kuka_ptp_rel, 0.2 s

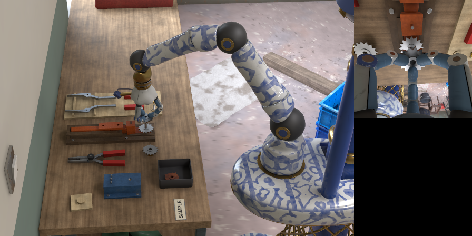R joints 28 32 6 90 -9 59 102, 506 -221 78, -5 -6 -100, -51 -86 8, 16, tips 0 -17 132, 14 7 133, -13 7 133. Torso joints 503. Base. Camera 545 1408 1375, -7 -78 -62, -100 8 1

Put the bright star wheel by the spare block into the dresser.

PTP_REL {A1 -0.01, A2 0.31, A3 -0.10, A4 0.39, A5 -0.04, A6 -0.69, A7 0.02}
GRIP(0.7)
SET_thumb({thumb_x 0.0, thumb_y 1.6, thumb_z -1.8})
SET_middle({middle_x 0.2, middle_y -1.1, middle_z -0.2})
